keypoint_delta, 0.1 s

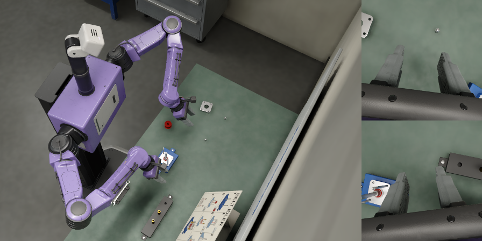R -18 1633 631, 51 86 -7, -16 2 -99, 42. L 111 1644 937, 54 84 -8, -15 1 -99, 53. Base. Camera 1775, 3 87 49, 100 -4 0

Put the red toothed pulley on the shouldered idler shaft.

R501507445500504481477503478 L483510489517501522489500532 B500500500
